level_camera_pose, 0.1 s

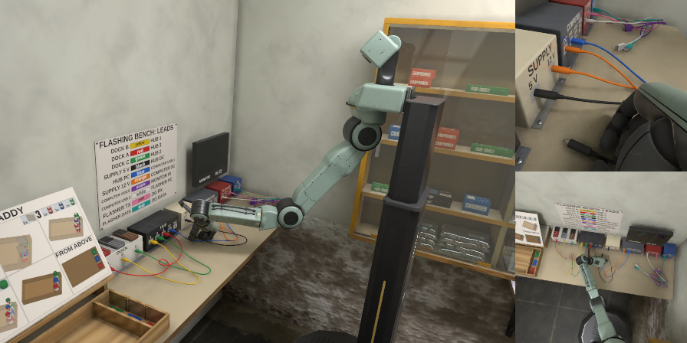R -206 819 1493, -40 89 21, 59 8 81, 7, tips 22 37 129, 24 74 130, 8 52 90, -14 48 79. Base. Camera 817, 2 31 95, 100 -7 0
R448705623460589521559508581007t500500500i500500500m500500500r500500500 B500500500

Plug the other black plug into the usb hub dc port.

R448705623460590520559508581007t500499500i500501501
